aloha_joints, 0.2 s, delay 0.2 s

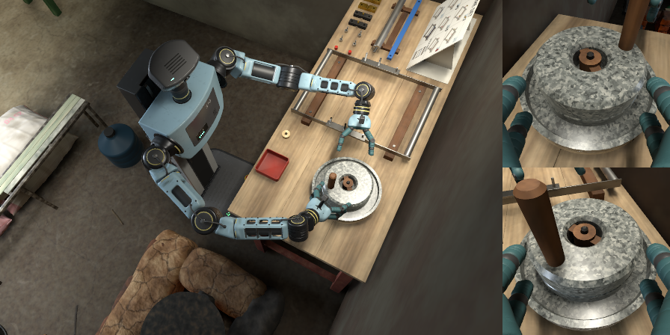R joints 75 26 -69 55 -58 57 -153, 662 -37 958, 23 83 -50, 96 -27 0, 104, tips 19 -60 131, 19 60 131, -19 60 131, -19 -60 131. L joints 60 23 -19 48 -93 86 -161, 661 179 954, 24 -84 -49, -96 -28 0, 104, tips 19 60 131, 19 -60 131, -19 -60 131, -19 60 131. Torso joints 631. Base. Camera 741 -517 2278, -28 31 -91, 88 47 -11
[1.045, 0.408, -0.338, 0.833, -1.620, 1.492, -2.809, 0.93, 0.019, 0.060, 0.131, 0.019, -0.060, 0.131, -0.019, -0.060, 0.131, -0.019, 0.060, 0.131, 1.308, 0.451, -1.212, 0.959, -1.018, 0.991, -2.669, 0.93, 0.019, -0.060, 0.131, 0.019, 0.060, 0.131, -0.019, 0.060, 0.131, -0.019, -0.060, 0.131, 0.631, 0.000, 0.000, 0.000]

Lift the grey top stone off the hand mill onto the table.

[1.050, 0.403, -0.342, 0.818, -1.624, 1.486, -2.817, 0.93, 0.019, 0.060, 0.131, 0.019, -0.060, 0.132, -0.019, -0.060, 0.132, -0.019, 0.061, 0.132, 1.299, 0.439, -1.211, 0.938, -1.017, 0.989, -2.688, 0.93, 0.019, -0.060, 0.131, 0.019, 0.061, 0.131, -0.019, 0.061, 0.131, -0.019, -0.061, 0.131, 0.631, 0.000, 0.000, 0.000]
